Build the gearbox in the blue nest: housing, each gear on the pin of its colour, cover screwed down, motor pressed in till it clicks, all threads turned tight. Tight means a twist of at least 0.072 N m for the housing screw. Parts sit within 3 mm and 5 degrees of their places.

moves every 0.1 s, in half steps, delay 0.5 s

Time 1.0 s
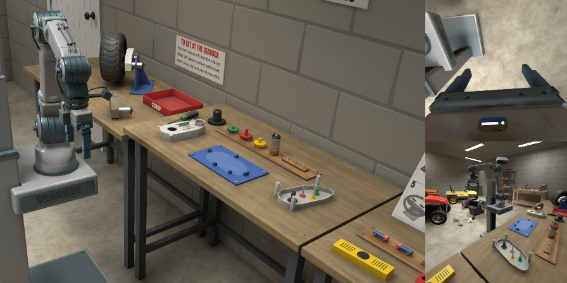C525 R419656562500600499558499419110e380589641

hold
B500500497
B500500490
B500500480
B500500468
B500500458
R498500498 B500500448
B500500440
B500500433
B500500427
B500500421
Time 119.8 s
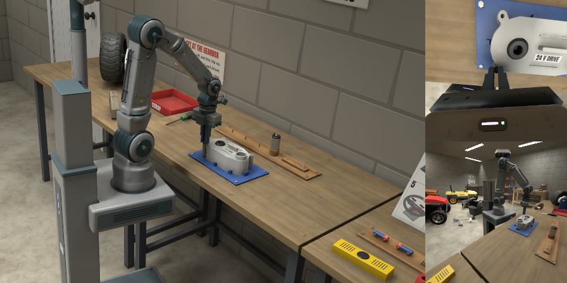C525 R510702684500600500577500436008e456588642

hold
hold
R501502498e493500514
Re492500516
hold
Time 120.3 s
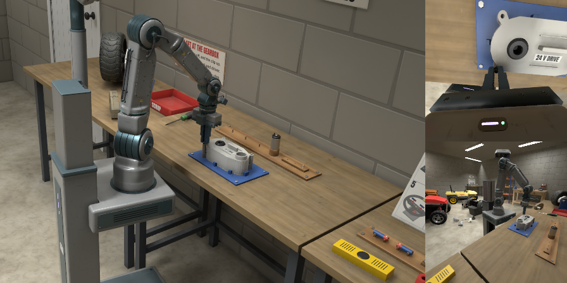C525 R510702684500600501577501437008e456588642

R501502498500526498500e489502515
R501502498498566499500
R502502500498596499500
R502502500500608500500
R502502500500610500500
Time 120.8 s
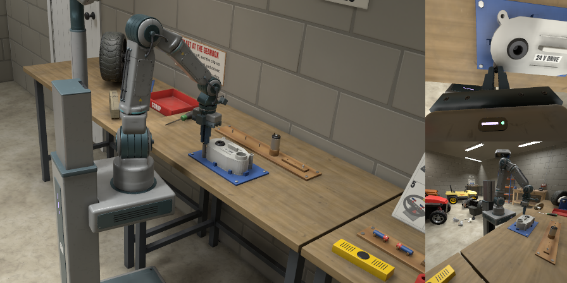C525 R510702684499600501577501437008e454588644

R502502500500610498500
R502502500500610498500
R502502500500610498500
R502502500500610500500
R502502500500608500500
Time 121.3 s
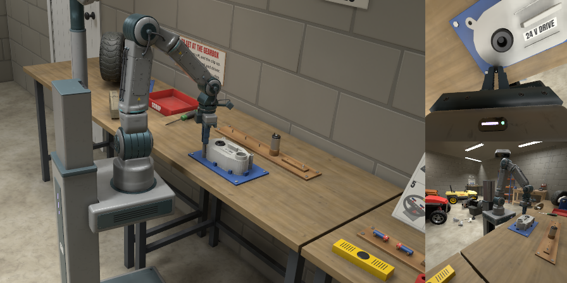C525 R510702684500600500523500403008e452588648

R502502500500608500500
R502504500498610499500
R502504500498610499500
R502504500498610499500
R502504501500608500500
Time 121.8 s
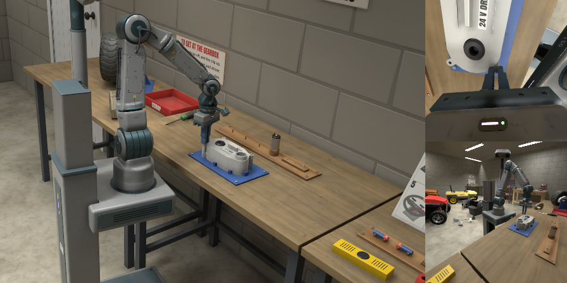C525 R510702684500600500435500424008e443591661

R502504501500608500500
R502504500500610498500
R504504499500610498500
R504504499500584498500
R504504499498542500500
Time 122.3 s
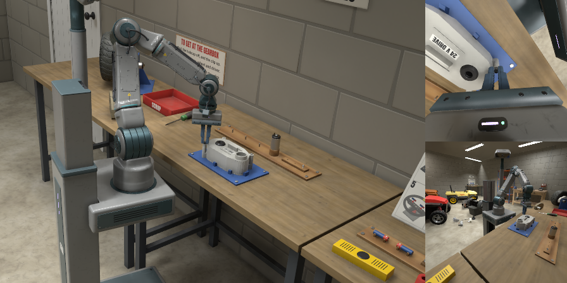C525 R510702684500600500400500507008e433601681

hold
hold
R504504499500494498510
R504504499500454498500
R502502500502410500500e512446439
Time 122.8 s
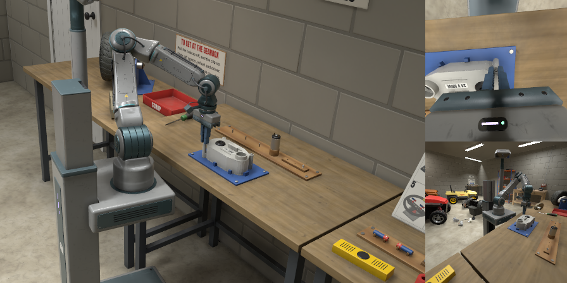C525 R510702684500600500437500578008e428615699

R500500500502384501500
R500500500500380500500
R500498502500380500500
R500498502500378500500e535440409
R500498500500378502500
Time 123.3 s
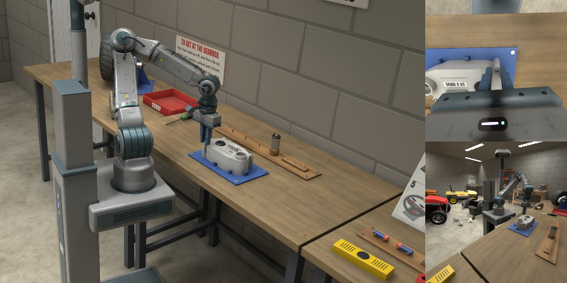C525 R510702684500600499425500566018e429614698

R500500500500380500500
R500500500502380500500
R500500498502380500500
R501500498500380502500
R500500500500380500500
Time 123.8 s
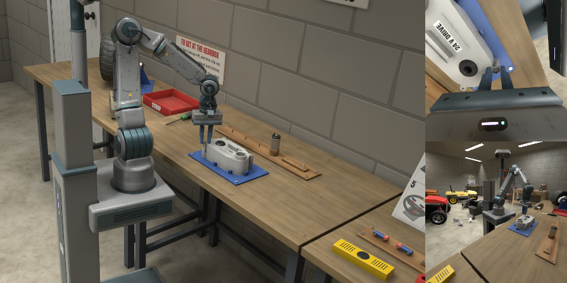C525 R510702684500600500405500467018e435599678

R500498502500380500500
R500498500500380500500
R500500500500380500500
R500500500500380500500
R500500498500380502500
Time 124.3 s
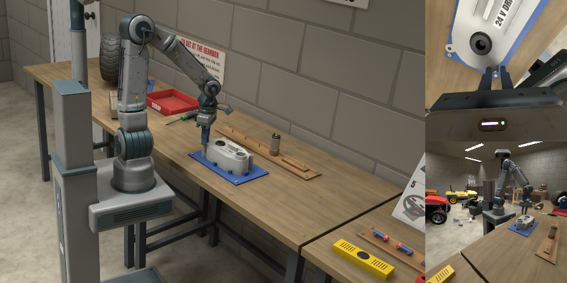C525 R510702684500600500481500402018e447590655

R500500500500380502500
R500502500500380500500
R500500500500380500500
R500500498500380500500
R500500500500378500500
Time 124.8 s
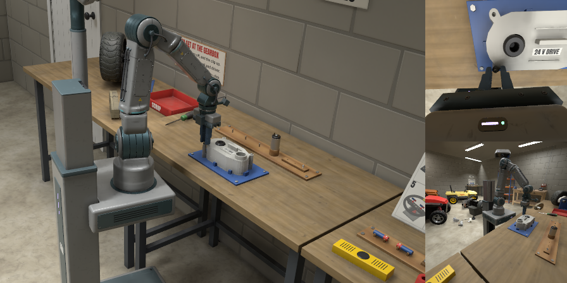C525 R510702684500600500575500434018e454588645

R500500500500378500500
R500500500500380500500
R500500500500380502500
R500500500500378502500
R502500500500378500500
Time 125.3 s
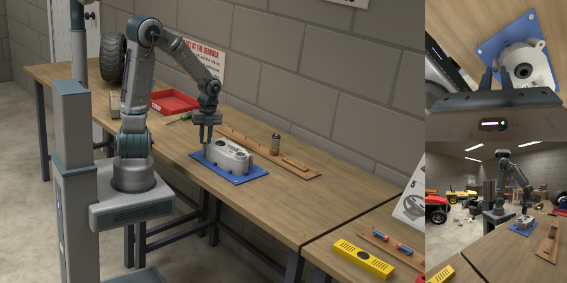C525 R510702684500600500595500532018e455588645

R500500500502386500500
R500500500500418500500
R500500500500454500500
R500500500500476500500
R500500498500482502500
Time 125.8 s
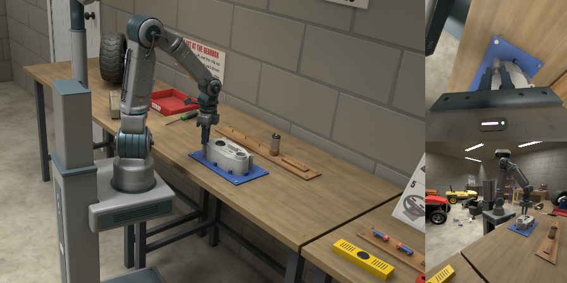C525 R510702684500600500520500598018e455588644

R500500500500482502500
R500500502500480500500
R500500500500480500500
R500500498500482500500
R500500500500486500500
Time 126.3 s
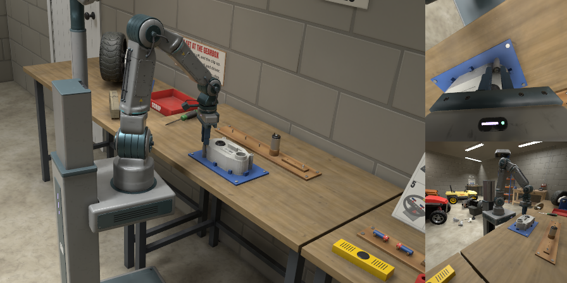C525 R510702684500600500467500594018e455588644

Re504500491
hold
hold
hold
hold
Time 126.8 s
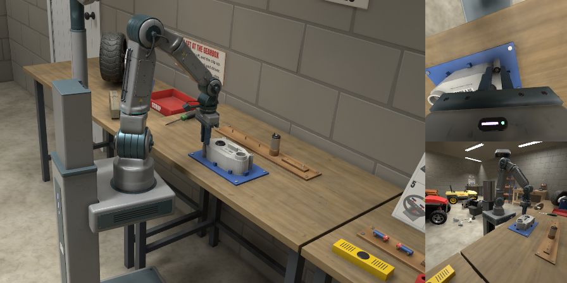C525 R510702684500600500452500588018e455588644

hold
R500500498500546500482
R500500500500592500500
R502500500500618498500
R502500500500620498500
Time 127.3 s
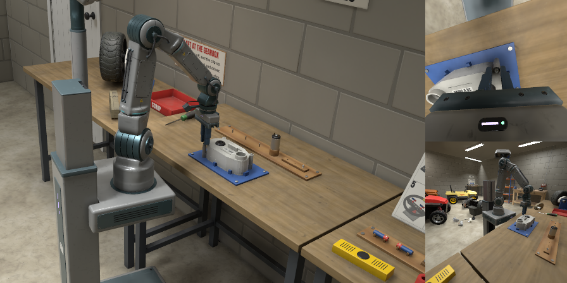C525 R510702684500600500450500587018e456588643

R500500500500622498500
R500500500500622500500
R500500500500622500500
R502500500500622500500
R502500500500620500500
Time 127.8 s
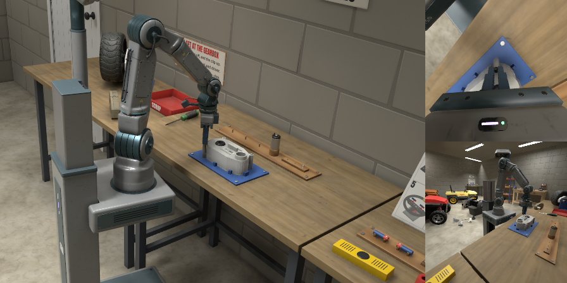C525 R510702684500600500508500600008e456588643

R502500500498620499500
R502500500498620499500
R502500500500622498500
R502500500500622500500
R501500498500622500500
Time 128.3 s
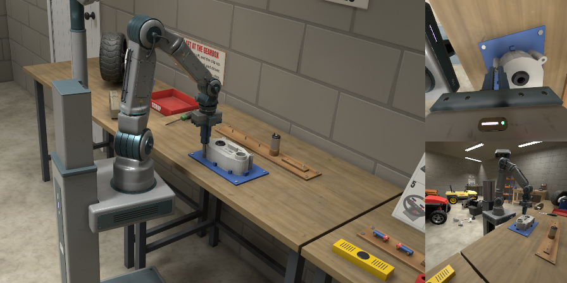C525 R510702684500600500591500542008e456588643

R501500498500620498500
R501500498500620498500
R502500500498620499500
R502500500498622500500
R504500499500622498500
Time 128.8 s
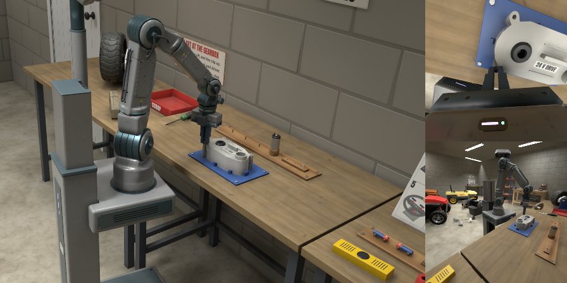C525 R510702684500600500582500443008e456588643

R503500497500622498500
R503500497500620498500
R503500497500620500500
R503500497498622499500
R503500497498622499500
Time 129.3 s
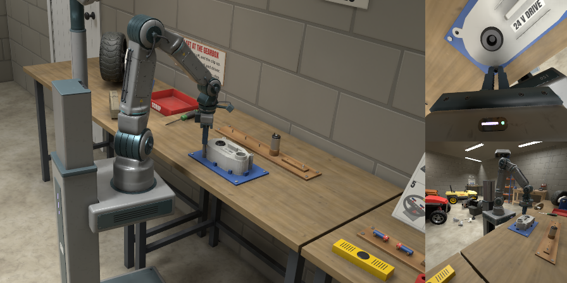C525 R510702685500600500492500400008e456588643

R503500497498622499500
R501500498500622498500
R501500498500622498500
R501500498500614498500
R501500498500578500500
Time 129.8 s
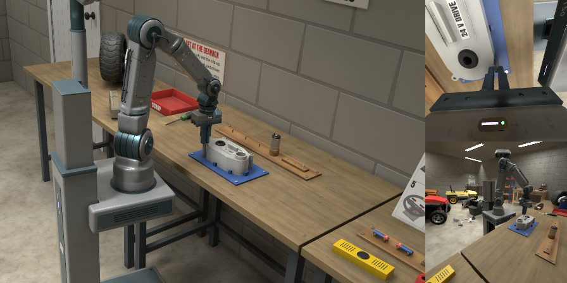C525 R510702685500600500410500457008e456588643

R501500498500540500500
R501500498498518500500
R501500498498514500500
R501500498500512498500
R501500498500512498500
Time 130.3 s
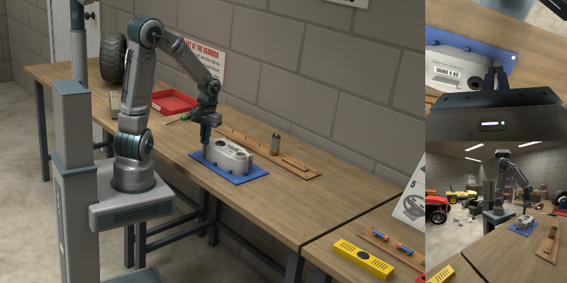C525 R510702684500600500416500554008e456588643

R501500498500512500500
R502502500498512500500e493500514
R502500500500512500500e488500519
R502500500498512499500e482502527
R502502500498514499500e478502534
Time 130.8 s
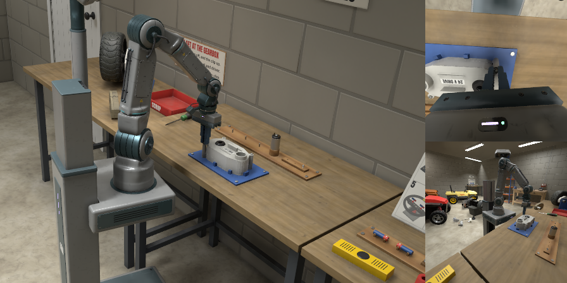C525 R510702684500600500426500567008e456588643

R502500500500516498500e472504538
R502500500500514498500e473504533
R502500500500512498500e479504526
R502498500500512500500
R502498500500512500500e488502517
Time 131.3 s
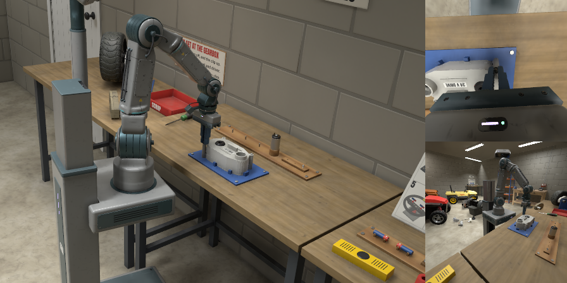C525 R510702684499600500433500574008e455588645

R502500500500512500500
R502500500500512498500e485504522
R502500500500520498500e476508535
R501500498500542500500e450524580
R501500498498564500500e427548631
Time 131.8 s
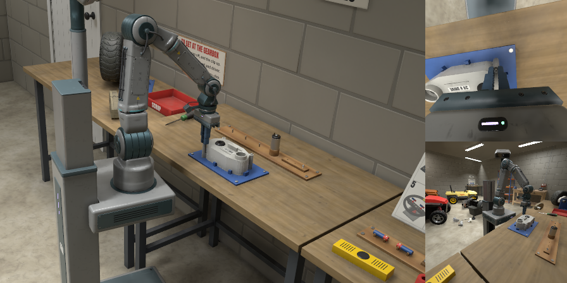C525 R510702684500600500443500582008e450589651

R502500500498570499500e422568651
R502500501500546498500e449554605
R502500500500518498500
hold
hold
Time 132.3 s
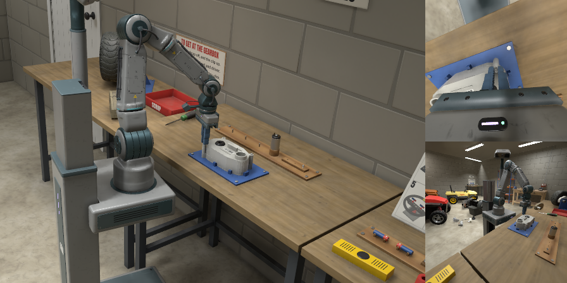C525 R510702684499600501463499593008e444591660

R502500500500492500510
R502500500500454500500e496506509
R500500500500410500500e502496493
R498500500500384500500
R500498498500380500500
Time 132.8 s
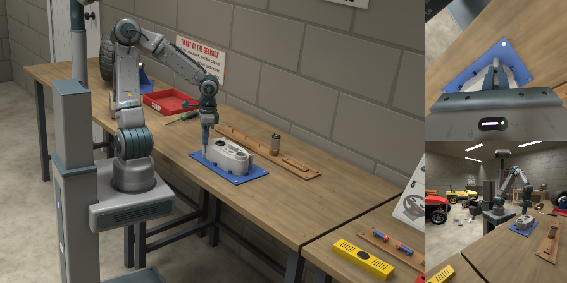C525 R510702684500600500489500599008e434600681

R501498498500380500500
R500500502500378500500e548462410
R500500500500378500500
R501500498500380502500
R498500500500380502500
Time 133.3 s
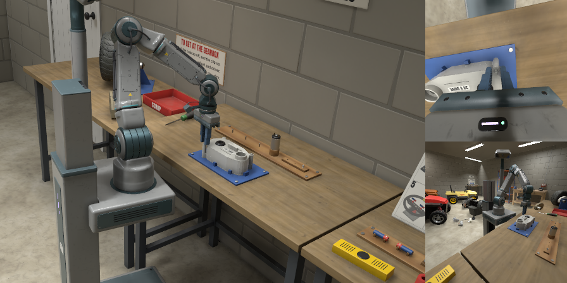C525 R510702684500600500434500575018e435599678

R500500502500380500500
R500498500500380500500
R500498500500380500500
R500500500500380502500
R500500498500380502500
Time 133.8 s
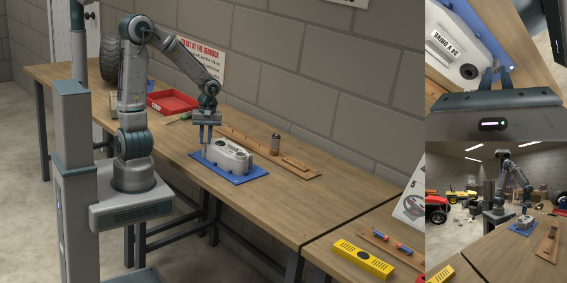C525 R510702684500600500402500480018e446590656

R500500498500380502500
R500500500500380500500
R500500500500380500500
R500500500500380500500
R500500500500378502500
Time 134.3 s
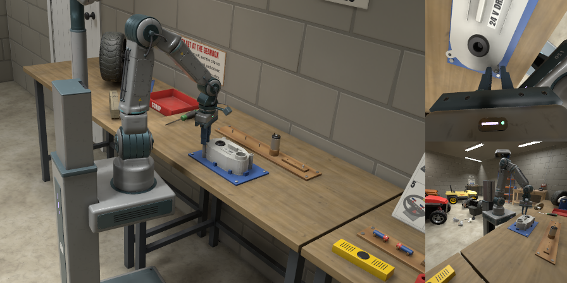C525 R510702684500600500468500405018e453588646

R500500500500378502500
R500500500500378500500
R500500500500380500500
R500500500500380500500
R500500500500380500500
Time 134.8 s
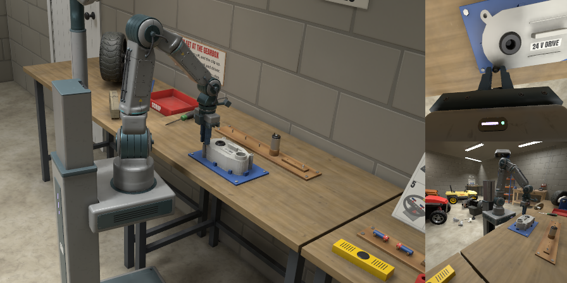C525 R510702684500600500566500425018e455588644

R500500500500378500500
R500500500500378500500
R500500500500378502500
R500500500500380502500
R500500500500380500500
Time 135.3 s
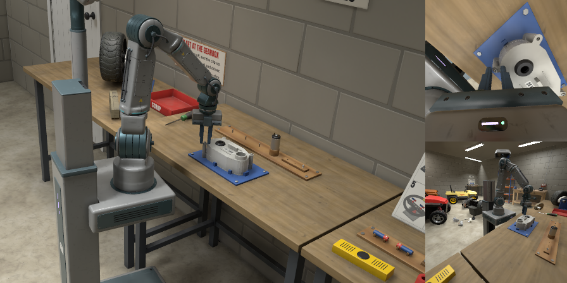C525 R510702684500600500598500519018e455588644

R500500500500386500500
R500500500500424500500
hold
hold
hold
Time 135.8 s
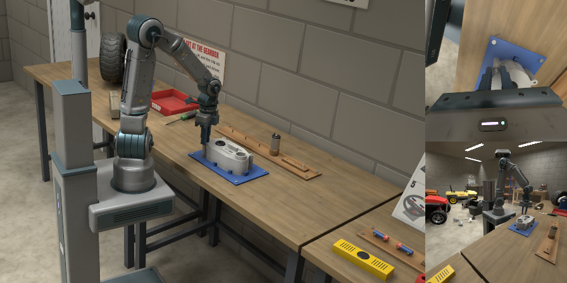C525 R510702684500600500532500595018e455588644

R500500498500546500482
R500500500500592500500
R500500500500620500500
R500500500500622500500
R500500500500622498500
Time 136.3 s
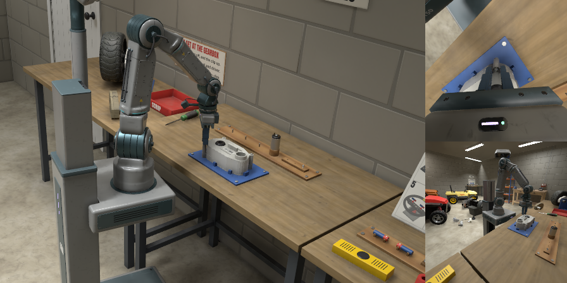C525 R510702684500600500489500599018e455588643

R500498500500622498500
R500498500500620498500
R502500500500620500500
R502500500500622500500
R502498500500622498500
